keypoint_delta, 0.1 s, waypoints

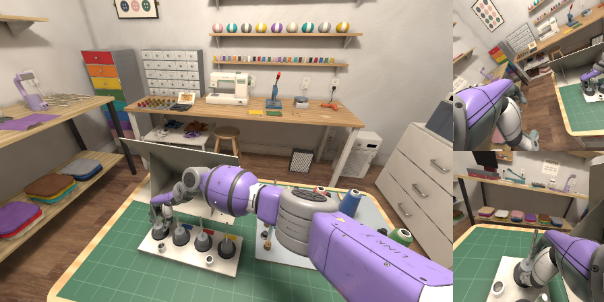R -215 512 357, -19 92 -34, -87 0 49, 13, tips 14 28 124, 15 67 125, 7 45 63, -10 43 56. L -472 120 141, 0 100 0, 20 0 -98, 40, tips 15 -9 116, 15 -84 116, 7 -43 74, -10 -40 66. Base. Camera 561, 0 54 84, 100 0 0

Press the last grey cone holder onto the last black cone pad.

R500498501490501506512501494t501504499i501495499m500500500r500500500 L500499499501500504502501495t500500499i500500500m500500500r500500499 B500500500
